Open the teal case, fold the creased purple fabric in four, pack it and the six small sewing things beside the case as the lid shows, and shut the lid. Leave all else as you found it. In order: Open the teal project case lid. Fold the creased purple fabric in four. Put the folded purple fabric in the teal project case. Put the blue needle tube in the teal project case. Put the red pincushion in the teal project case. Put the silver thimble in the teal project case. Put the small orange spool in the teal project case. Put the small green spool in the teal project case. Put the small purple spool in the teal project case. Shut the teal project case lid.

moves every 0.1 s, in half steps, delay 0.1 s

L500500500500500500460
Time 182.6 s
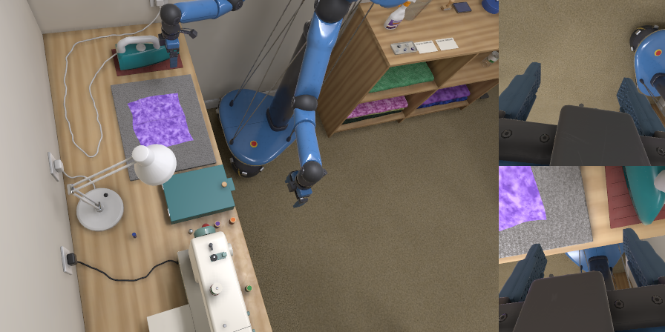C565 R478828505500600500471500596094e536789558 L609841368500600500471500596094e611798446

L494500502498500504460
L484502507496500508460
L471508513495500516500
L455512518493500526460
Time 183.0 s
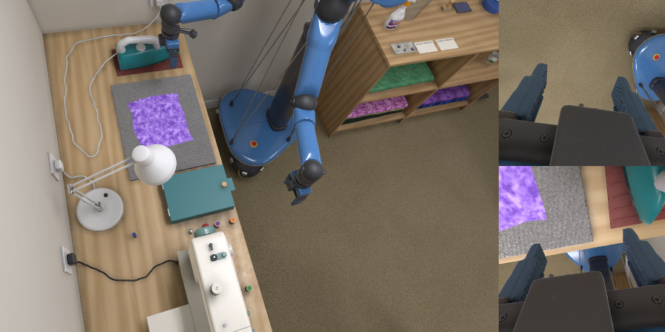C565 R478829505500600500471500596094e536789558 L605842369493600498471500596065e611800449

L445512521492498532460
L439514523490498535463
L439514525488500535500
L439512523488500535500
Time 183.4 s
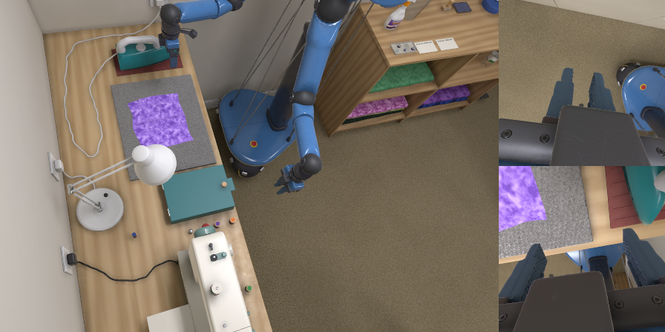C565 R478828505500600500471500596094e535789558 L592845374469594490470500595014e612805459

L437512523490500535500
L437512523490500537500
L439512525490498537500
L441512525488498537500
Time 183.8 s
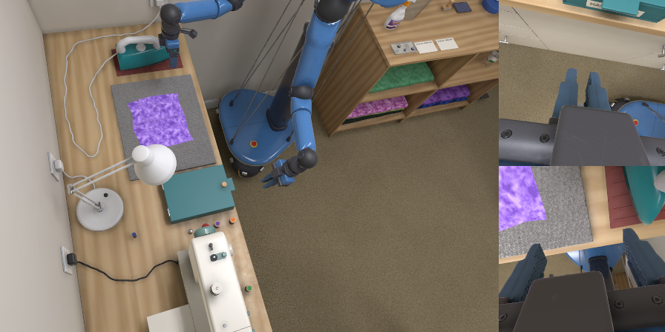C565 R478828505500600500471500596094e535789558 L579848379445582482469500595014e612809469

L441510523488500535500
L445508523490500531500
L459506518493500526500
L473506513495500518500
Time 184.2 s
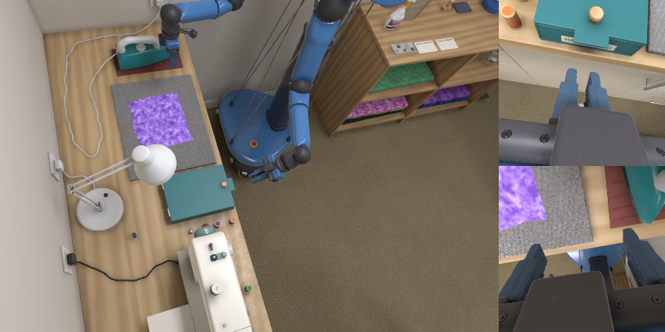C565 R478828505500600500471500596094e536789558 L567850384428565477469500595014e612811477

L486502507497500510500
hold
L500500500
hold
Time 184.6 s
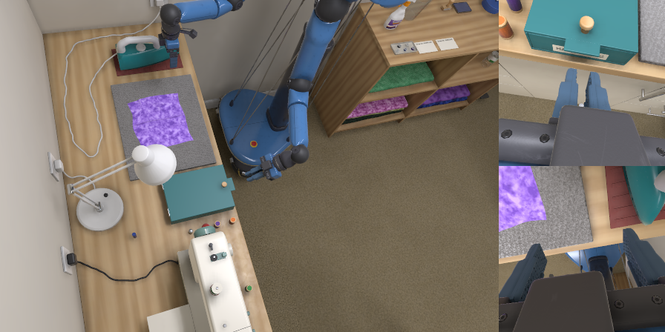C565 R478828505500600500471500596094e536789558 L565850385425562476469500595014e612812479

hold
L496504498498500504500
L492514496497500510500
L488530495495500516500
L482542493491500524500
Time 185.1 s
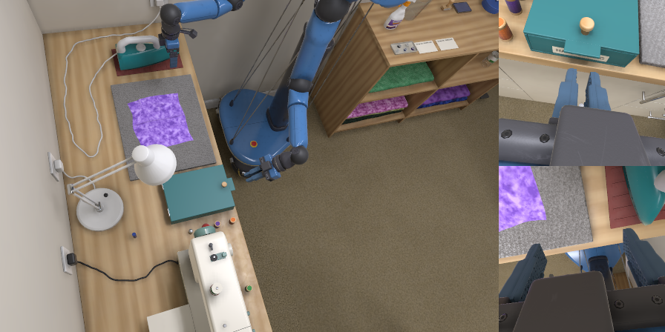C565 R478828505500600500471500596094e536789558 L564853384422557475469500595014e612811478

L478548491490500531500
L478546491491500530500
L471534489493498524500
L463520486495498514500
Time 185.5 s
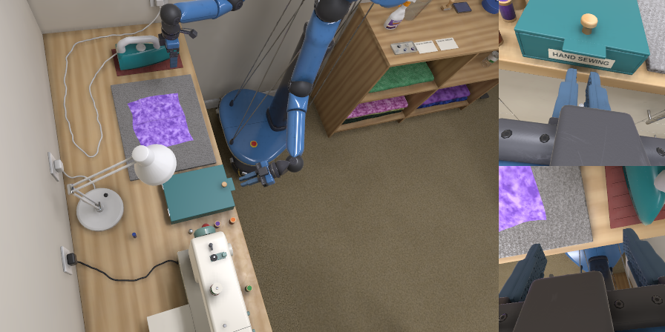C565 R478828505500600500471500596094e536789558 L559863382412537472469499595014e612810472

L463498488496500508500
L468474492
L478454495
L488440499
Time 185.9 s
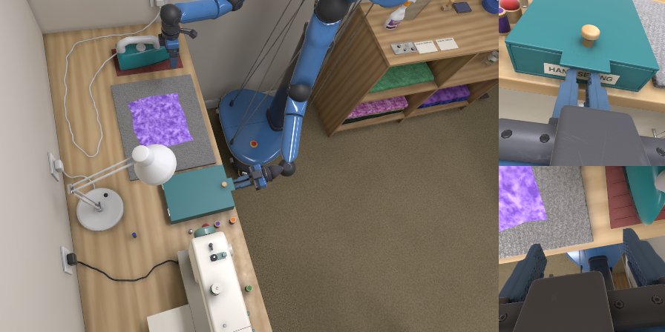C565 R478829505500600500471500596094e536789558 L551861379410532471469500595014e610809470

L490430497
L484424495500500502500
L470418491
L455414486
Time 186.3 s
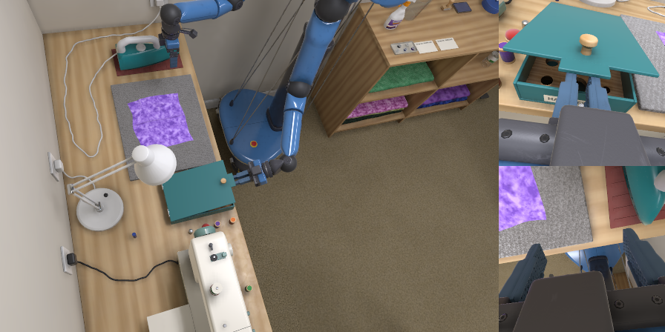C565 R478828505500600500471500596094e536789558 L548845379410531471469500595014e610810474

L441416479
L427428476
L415440474
L411450472
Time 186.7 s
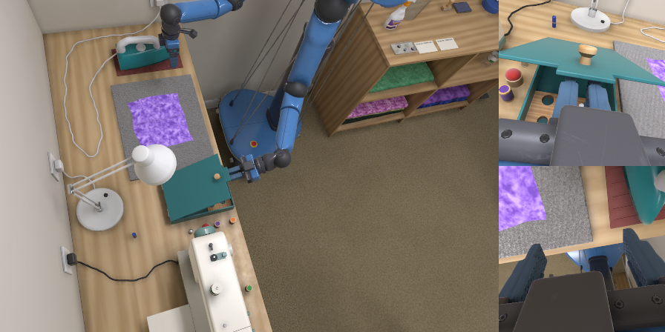C565 R478828505500600500471500596094e536789558 L533828374410531471469500595014e605808467

L406462471
L402474469
L402480469
L406486471
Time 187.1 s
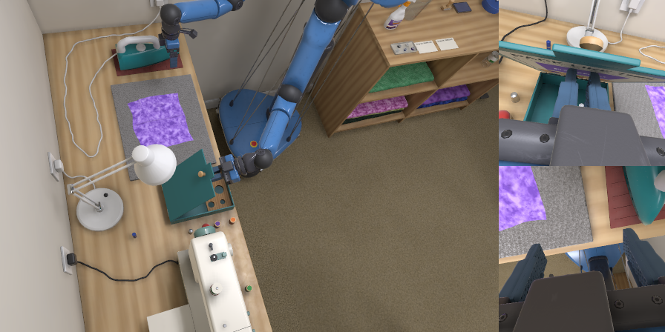C565 R478828505500600500471500596094e536789558 L512820367409531471469500595014e595802456

L415492472
L425496476
L439498481
L455500486
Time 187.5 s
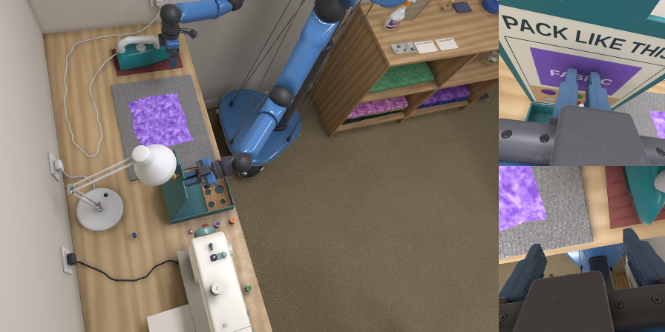C565 R478829505500600500471500596094e536789558 L493818361409531471469499595014e585794447

L463502488
L465500488
L482500493
L504500502
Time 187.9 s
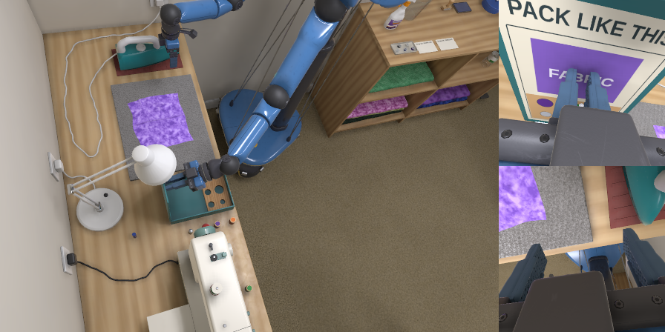C565 R478828505500600500471500596094e536789558 L485818358409531471469500595014e580788443

L539502512500500498500
L571502522502500494500
L588508530505500484500
L590512530509500474500
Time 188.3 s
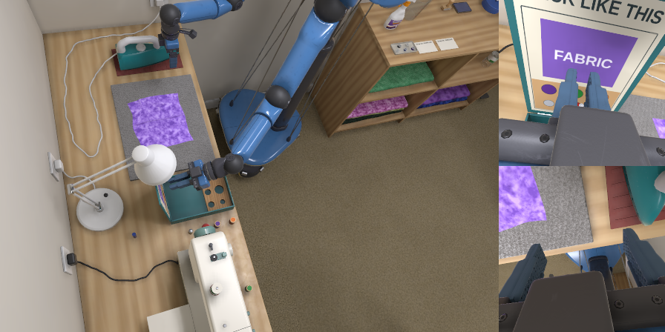C565 R478829505500600500471500596094e535789558 L496819362411535471469500595014e588797450

L583514526510500469500
L577516524510500467500
L561514519509500474500
L543510514507500482500
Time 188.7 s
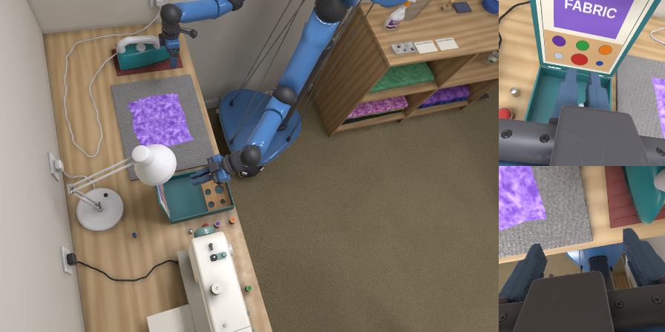C565 R478828505500600500471500596094e536789558 L513822368421556474469500595014e593801455

L524504507503500488500
L510502503
L502500502
hold
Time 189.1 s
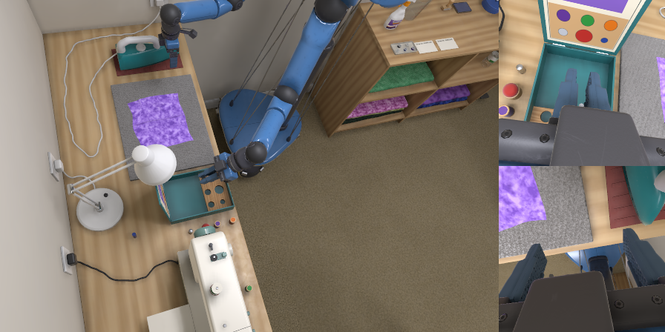C565 R478828505500600500471500596094e535789558 L518824369425562475468500595014e594801455

R500498500500500500460 L500498500500502500513
R498498502500496500460 L497502510500504498500
R496498506500490500460 L491506526498506496500
R493498512500482500460 L483512551496514492500
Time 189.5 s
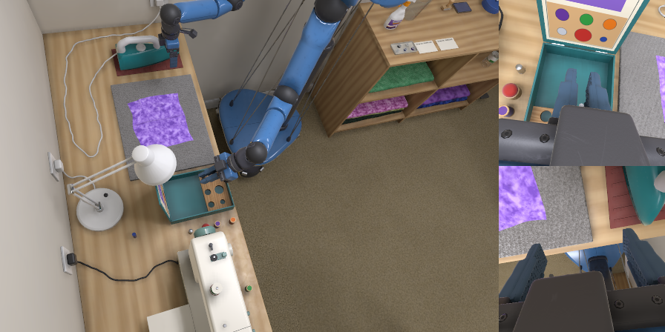C565 R478828506500600500469500595079e535789558 L517824370426562476470501596026e594802457

R489498519498474500460 L476518575495520486500
R487498521498468500469 L471520594493524484500
R485498523498466500500 L469524602493526482500
R485498523500464500500 L467524602493528482500
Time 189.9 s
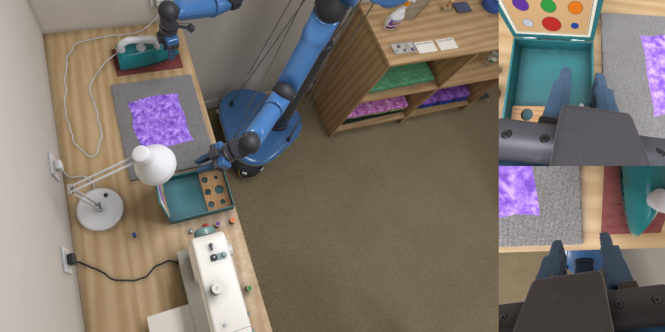C565 R475828509500600499449501586028e534790560 L512828388429569485486507599027e593805465

R485498521500464502500 L467524602493528482500
R485496521498464502500 L469526602493528482500
R485496523498464500500 L471526602493528482500
R485496523500464500500 L469524600493528482500
